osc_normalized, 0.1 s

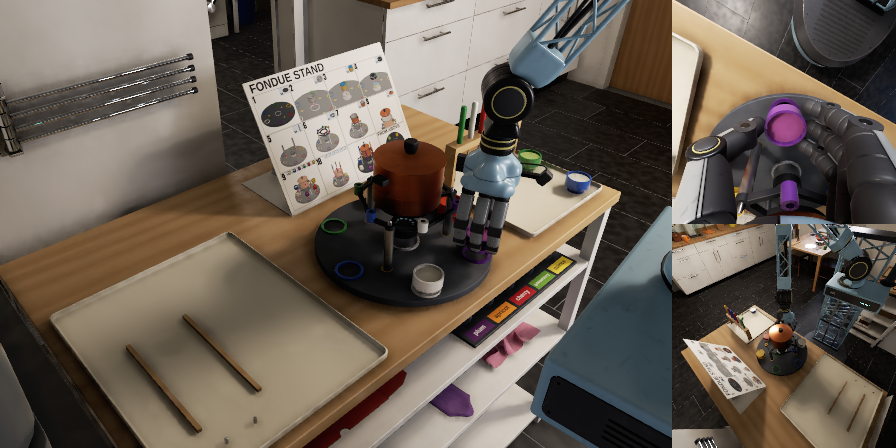R 471 -229 75, -1 3 -100, -32 95 3, 51, tips 0 -36 176, 30 31 178, 0 38 178, -30 31 178. Camera 71 637 727, 55 -61 -57, -74 -67 0

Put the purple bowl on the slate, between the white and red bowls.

[-0.002, 0.002, -0.037, 0.000, 0.000, 0.000, 0.52, 0.000, 0.000, 0.000, 0.000, 0.000, 0.000, 0.000, 0.000, 0.000, 0.000, 0.000, 0.000]
